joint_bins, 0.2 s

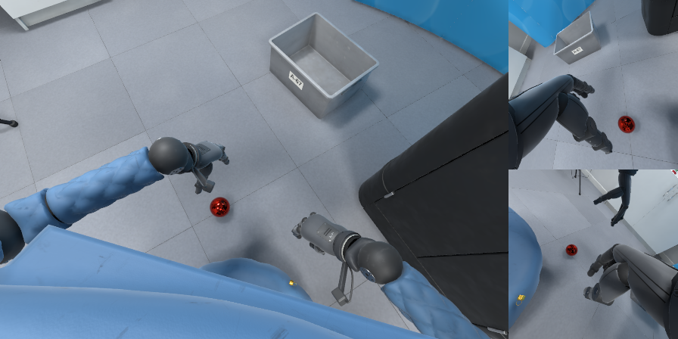R joints 15 37 -48 115 22 -44 -9, 367 -99 342, -1 0 -100, 50 87 -1, 11, tips 16 27 123, 25 65 125, 6 44 75, -13 40 67. L joints 24 36 -40 113 14 -67 33, 468 190 361, -22 5 -98, -94 26 22, 96, tips 17 13 122, 29 -105 124, 6 -107 125, -18 -107 121. Torso joints 48. Head 15 69. Camera 269 14 1011, 35 9 -93, 26 -97 0

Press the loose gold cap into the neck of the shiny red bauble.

128 128 129 132 124 128 129 31 128 128 128 128 128 128 128 128 128 128 128 128 124 126 135 133 124 126 124 255 128 128 128 128 128 128 128 128 128 128 128 128 114 128 128
